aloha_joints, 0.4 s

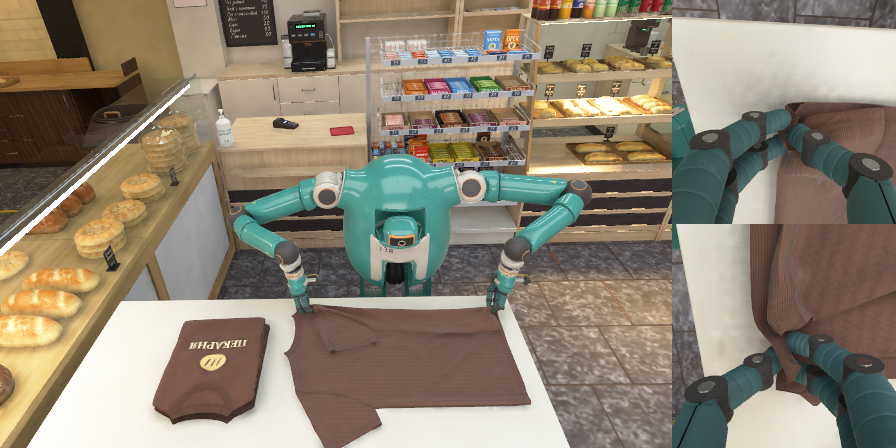R joints 8 76 -9 134 81 -88 48, 264 -317 876, -3 16 -99, 100 -1 -3, 0, tips 0 -6 146, 12 9 148, -12 6 147. L joints 31 91 -41 137 -96 69 55, 266 297 875, -2 -16 -99, 100 0 -2, 0, tips 0 10 145, 12 -3 146, -12 -3 148. Torso joints 486. Base. Camera 1369 -116 1910, -84 -6 -54, -4 100 -5
[0.541, 1.592, -0.717, 2.389, -1.674, 1.203, 0.958, 0.00, 0.000, 0.010, 0.145, 0.012, -0.003, 0.146, -0.012, -0.003, 0.148, 0.136, 1.326, -0.160, 2.338, 1.419, -1.535, 0.829, 0.00, 0.000, -0.006, 0.146, 0.012, 0.009, 0.148, -0.012, 0.006, 0.147, 0.486, 0.000, 0.000, 0.000]

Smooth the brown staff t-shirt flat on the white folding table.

[0.560, 1.586, -0.758, 2.392, -1.696, 1.199, 0.974, 0.00, 0.000, -0.003, 0.139, 0.012, 0.007, 0.141, -0.012, 0.011, 0.140, 0.119, 1.321, -0.166, 2.342, 1.401, -1.525, 0.828, 0.00, 0.000, 0.023, 0.127, 0.012, -0.016, 0.135, -0.012, -0.016, 0.135, 0.486, 0.000, 0.000, 0.000]
